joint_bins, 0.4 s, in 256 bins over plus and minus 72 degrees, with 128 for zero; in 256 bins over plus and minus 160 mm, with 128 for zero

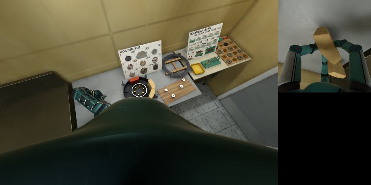R joints -55 31 53 -34 -100 -57, 388 335 104, 6 8 -99, -39 92 5, 40, tips 0 -24 149, 32 19 152, -21 12 150. Torso joints 840. Base. Camera 90 0 912, 41 -1 -91, -2 -100 0

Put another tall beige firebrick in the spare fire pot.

145 144 108 159 118 186 44 128 127 128 128 128 127 127 130 129 128 128 128 128
